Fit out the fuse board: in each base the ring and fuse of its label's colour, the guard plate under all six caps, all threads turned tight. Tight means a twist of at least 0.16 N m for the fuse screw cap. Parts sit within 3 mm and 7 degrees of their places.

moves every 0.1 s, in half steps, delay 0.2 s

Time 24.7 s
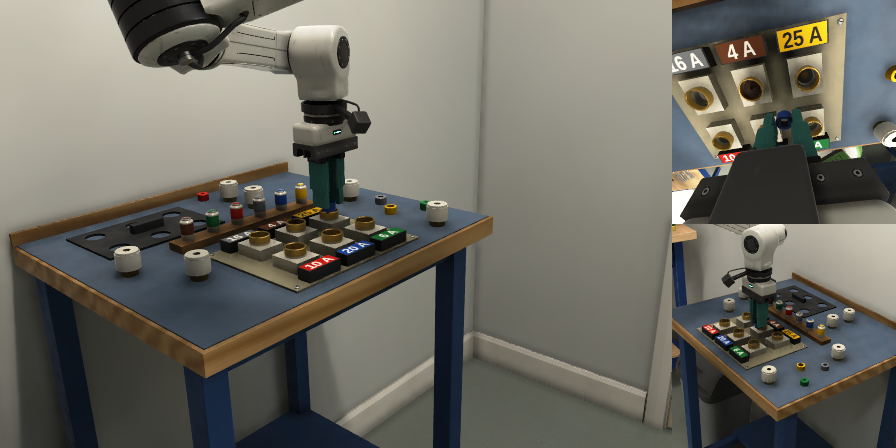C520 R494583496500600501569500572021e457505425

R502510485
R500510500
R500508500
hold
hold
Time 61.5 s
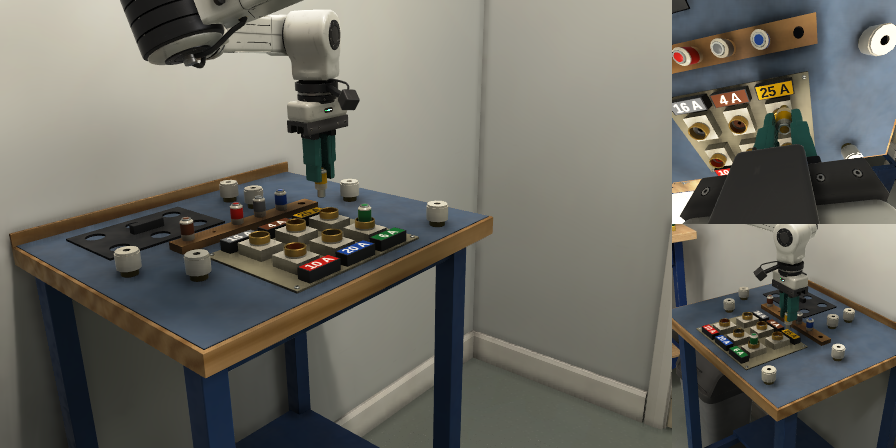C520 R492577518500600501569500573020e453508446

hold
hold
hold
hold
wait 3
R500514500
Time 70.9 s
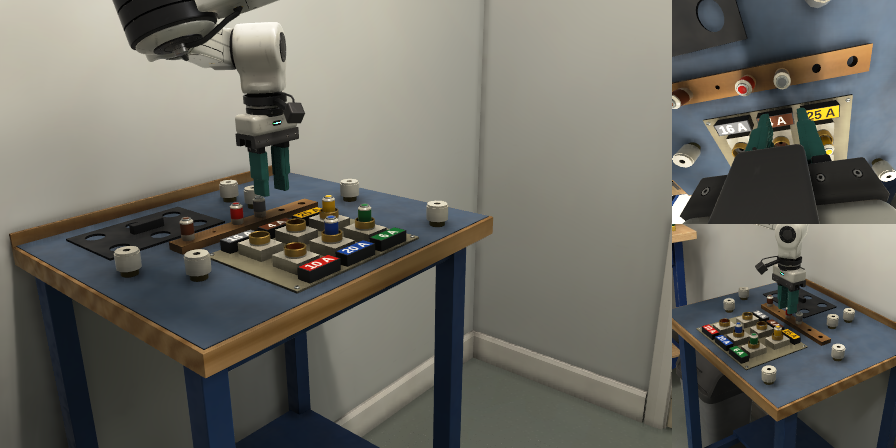C520 R469581518501600500569500573033e453504437

R486504517
hold
hold
hold
hold
R500516500
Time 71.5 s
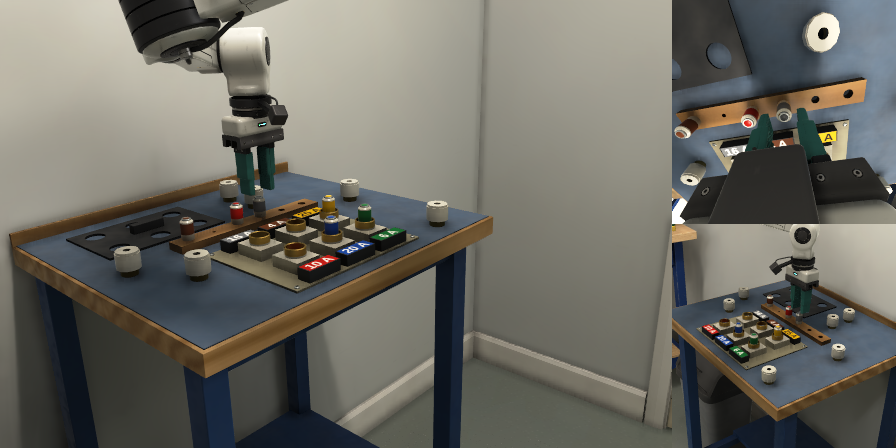C520 R463583525500600500569500573033e453506445

R501532498
R501534498
R501526498e502506505
R500514500e500500504
Re500500504
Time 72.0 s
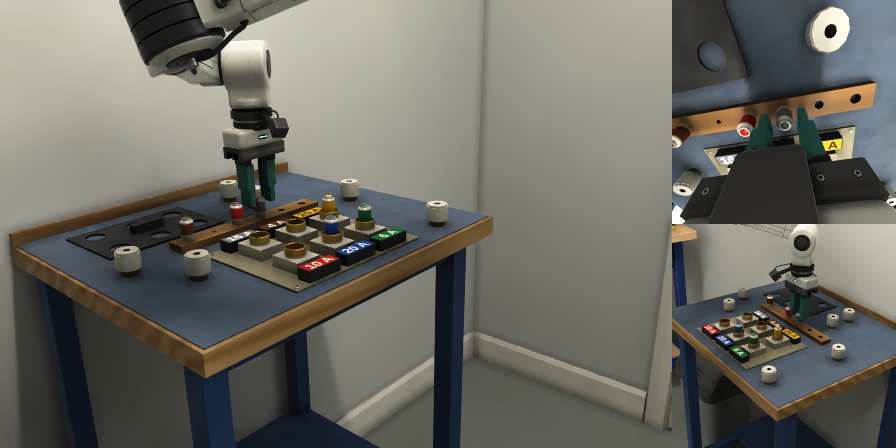C520 R463589524500600500569500573033e454509445

hold
R502500501500500500481
hold
hold
hold
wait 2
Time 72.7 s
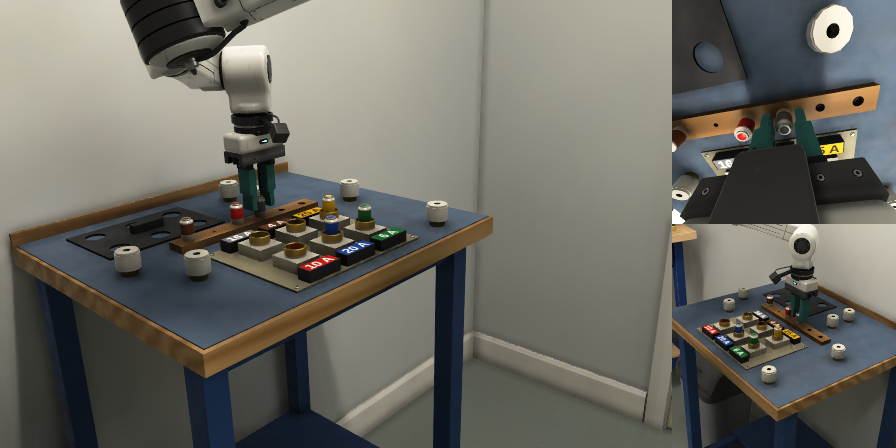C520 R463590525500600500569500573021e454509445

R500494500
R500468500500500500493
R500444491500500500504
R505448457
R510468421e504474422
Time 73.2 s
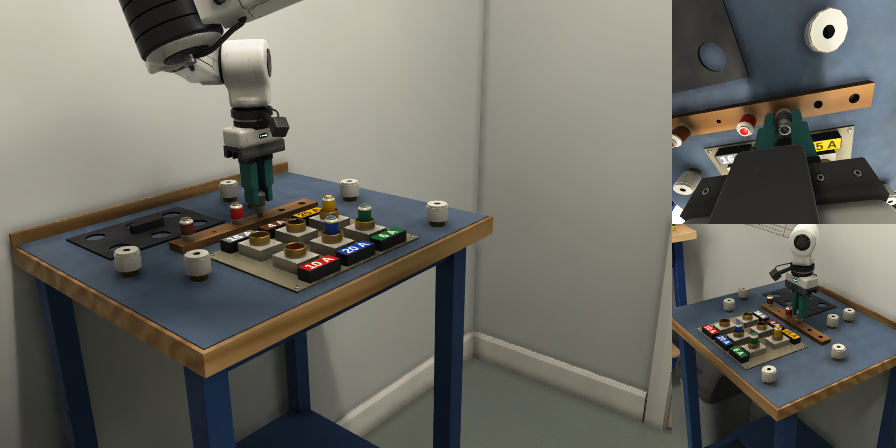C520 R463586524500600500569500573020e453508445

R512482401e512476404
R513488398
R512492397
R512494401
R511500415e531482419
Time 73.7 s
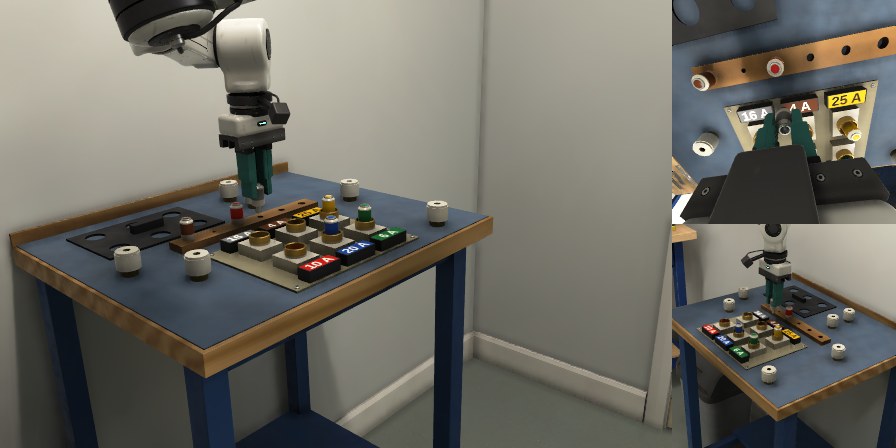C520 R466579500500600501569499572020e457501419

R509506434e526484441
R504506463
hold
hold
R500498500
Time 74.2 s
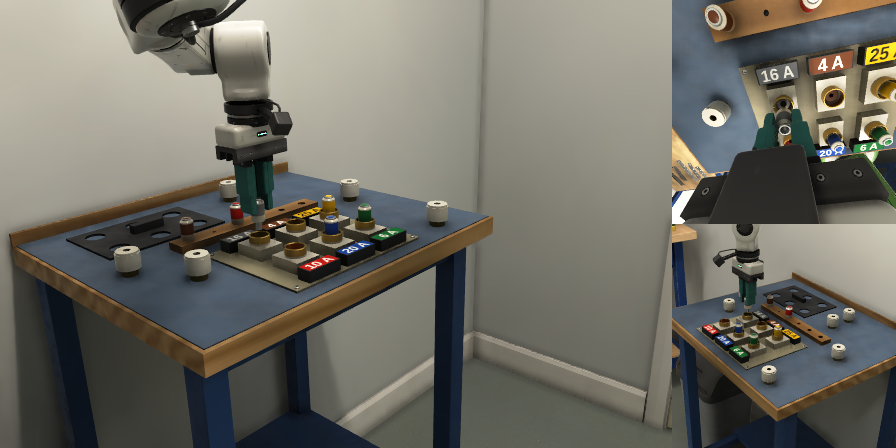C520 R468579485500600500569499572020e463498406

hold
hold
R500514500
R500528500
R502532501
R502526501
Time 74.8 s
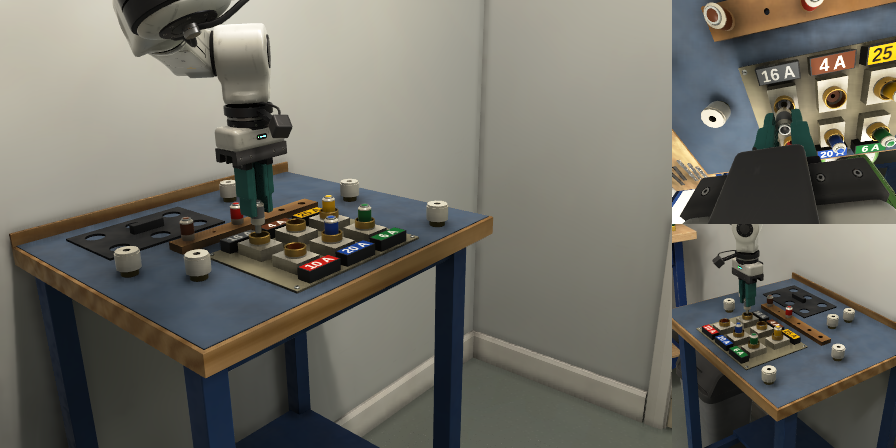C520 R468582485501600500569500573020e463500406

R500522500
R500516500
R500508500
hold
hold
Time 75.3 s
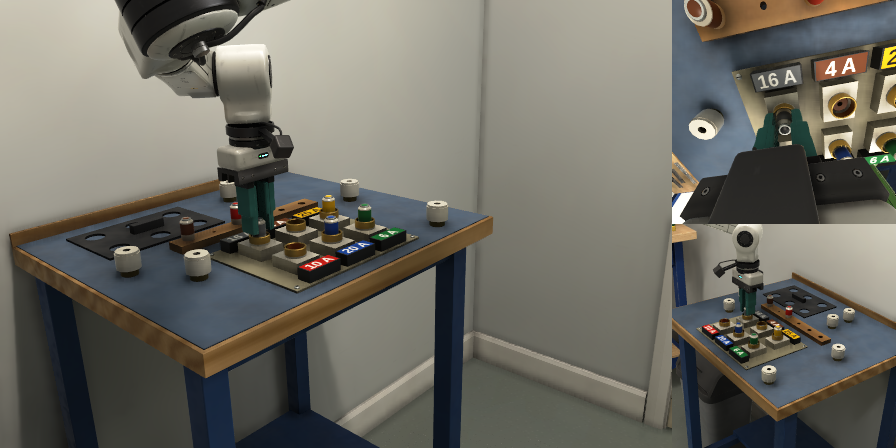C520 R468587485501600500569500573020e464503407

R500500500499500502510
R500500500499500502509
hold
hold
hold
hold
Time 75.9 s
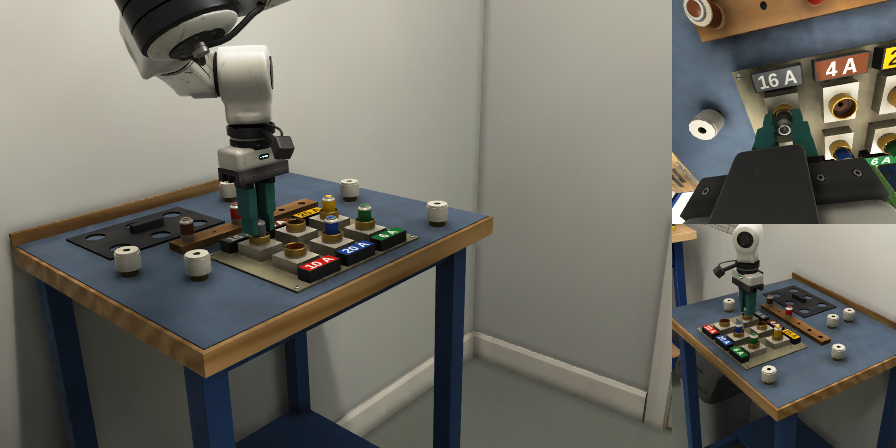C520 R468588485500600500569500573030e463503407

R499494502
R499474502
R491452504500500500503
R468446512e486462504
R442452522e481466517
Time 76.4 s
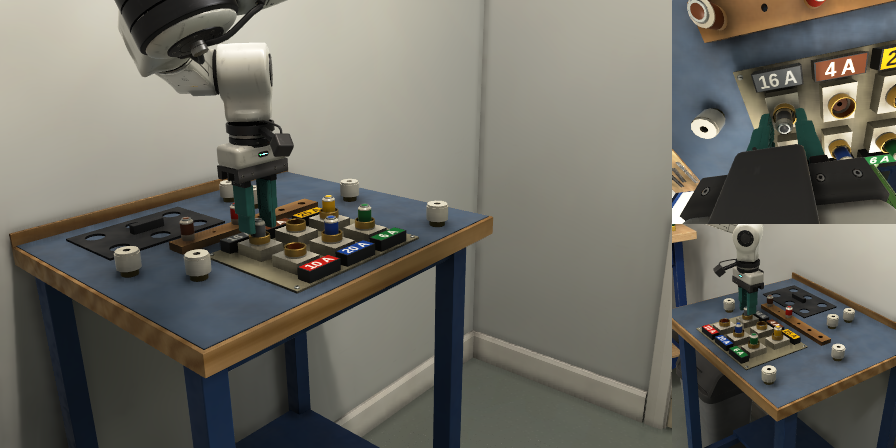C520 R467584486500600500569500573029e463500407

R426474530e480480528
R418498532e482496533
R418514532e483508539
R421524531e486514538
R435528526e489518535
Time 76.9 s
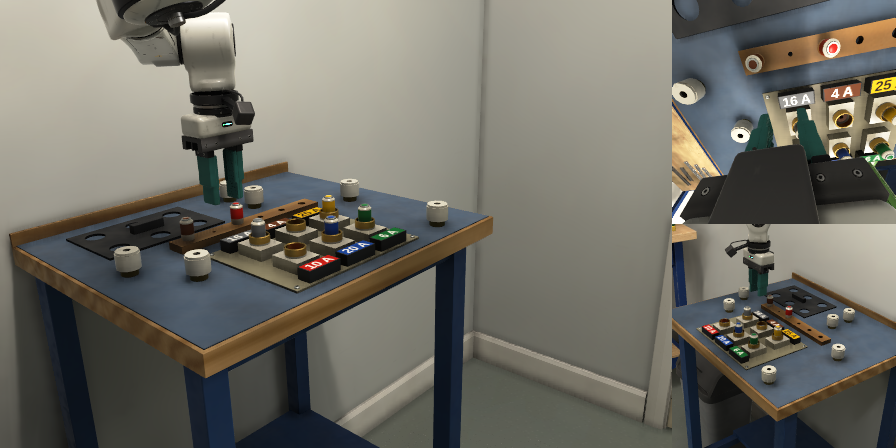C520 R452577491500600500569500573033e459496412

R454526518e493518528
R476516510e497510514
Re498500503
R498500499
hold
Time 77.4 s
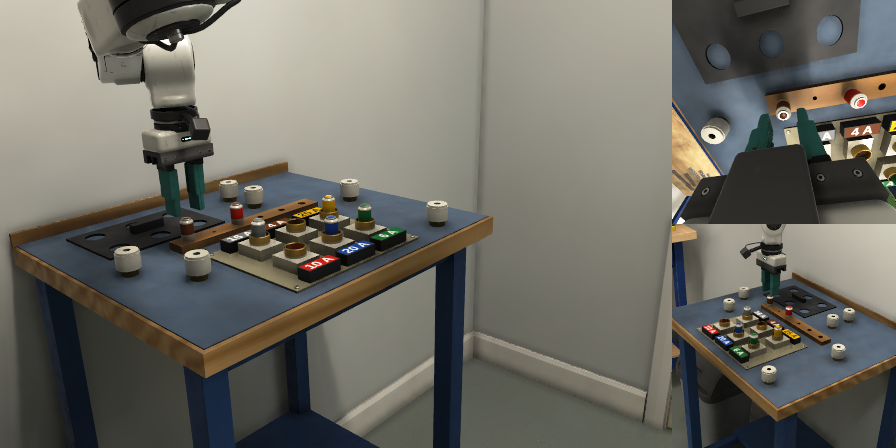C520 R438583498500600500569500573033e456500421

R500502500
R502516501
R502532501
R501534498
R501526498
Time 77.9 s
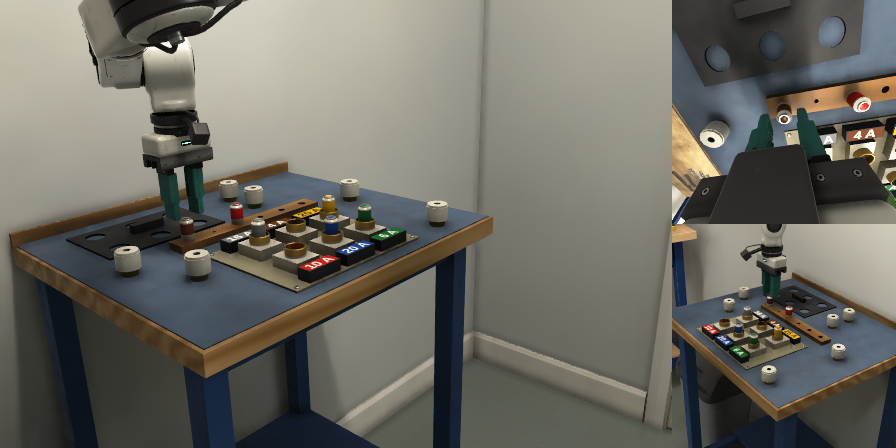C520 R438585497500600500569500573033e456500421

R500514500
hold
hold
R501500498500500500481
hold
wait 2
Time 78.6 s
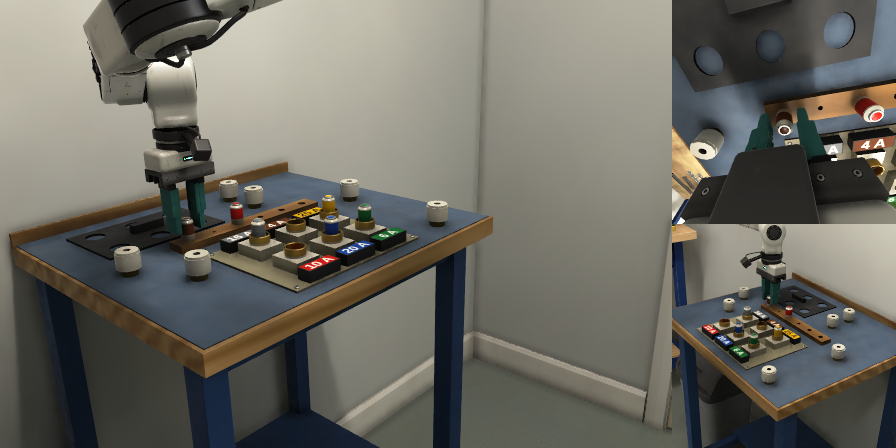C520 R437590497500600500569500573033e457504422

hold
hold
R500492500
R502464501500500500493
R509438500500500500504e495464488
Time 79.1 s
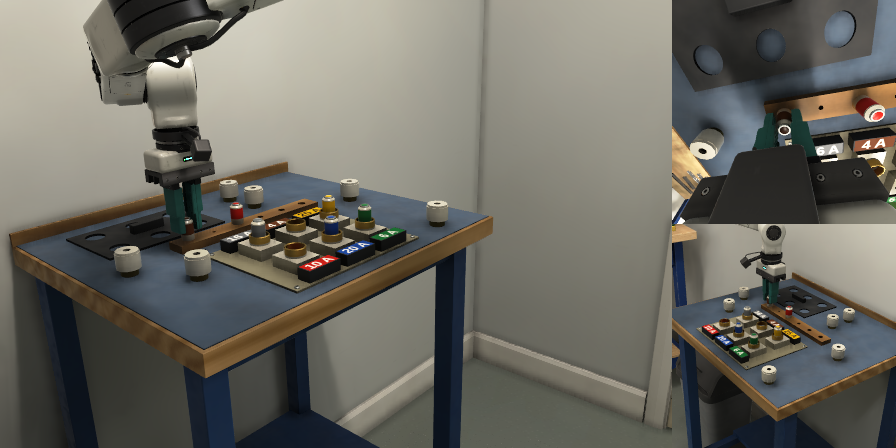C520 R438590497500600500569500573020e457504422

R546438503e496462486
R584458505e500476484
R607480505e502494488
R612492505501500498500e502502497
R613500506
